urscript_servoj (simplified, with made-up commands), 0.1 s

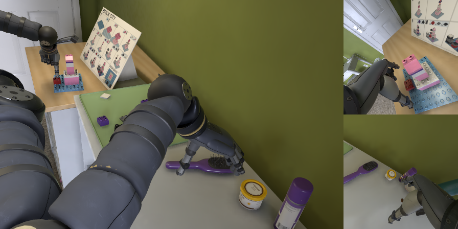R joints 66 109 -56 135 -108 73 -119, 370 -449 1051, 0 0 -100, 88 -48 0, 96, tips 15 -12 123, 21 106 124, 4 106 125, -13 107 122, -28 104 102. L joints 97 76 -117 107 48 -80 111, 480 497 874, 1 0 -100, -36 -93 0, 71, tips 15 11 123, 16 -106 124, 6 -44 78, -10 -41 66, -21 -39 60. Torso joints 676. Base. Camera -37 -701 1492, 62 56 -56, 71 -70 9
right: servoj([1.1561, 1.9110, -0.9702, 2.3524, -1.8805, 1.2701, -2.0837])
right: rq_move(0)
right: set_thumb([0.015, -0.012, 0.123])
right: set_index([0.021, 0.106, 0.124])
right: set_middle([0.004, 0.106, 0.125])
right: set_ring([-0.013, 0.107, 0.122])
right: set_little([-0.028, 0.104, 0.102])
left: servoj([1.6851, 1.3179, -2.0489, 1.8641, 0.8385, -1.3899, 1.9390])
left: rq_move(66)
left: set_thumb([0.015, 0.011, 0.123])
left: set_index([0.016, -0.106, 0.124])
left: set_middle([0.006, -0.044, 0.078])
left: set_ring([-0.010, -0.041, 0.066])
left: set_little([-0.021, -0.039, 0.060])
set_torso([0.676])
set_base([0.000, 0.000, 0.0000])

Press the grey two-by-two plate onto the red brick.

left: rq_move(65)
left: set_thumb([0.015, 0.013, 0.123])
left: set_middle([0.006, -0.044, 0.074])
set_base([0.000, 0.000, 0.0001])
